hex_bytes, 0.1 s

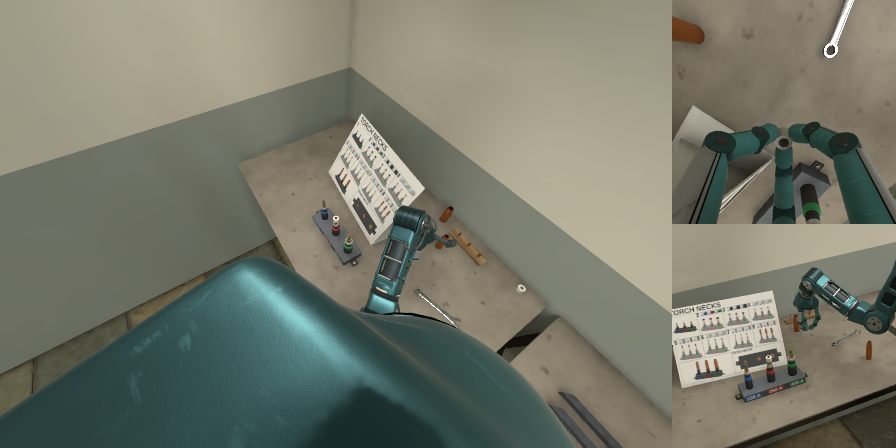R 236 694 334, 1 100 0, -84 1 -54, 12, tips 0 -15 153, 12 7 153, -12 7 153. Base. Camera 817, 0 85 53, 100 0 0

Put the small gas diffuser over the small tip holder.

6EB8697C17FD7FE75AFFE800800800800800800800800800800800800
